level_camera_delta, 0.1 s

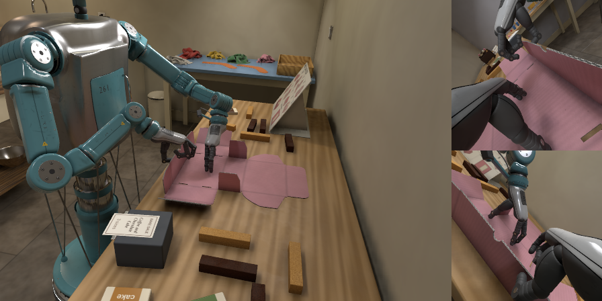R -126 513 899, 21 98 2, 97 -21 7, 28, tips 15 17 107, 16 77 107, 6 43 74. L -25 559 997, 1 100 -1, 14 1 99, 96, tips 16 12 123, 21 -106 124, 4 -107 125. Base. Camera 576, 2 46 89, 100 -5 0

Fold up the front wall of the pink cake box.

R512502495500501500499t500500499i500499500m500500500 L497507503504501501500t500500500i500500500m503505502 B500500500
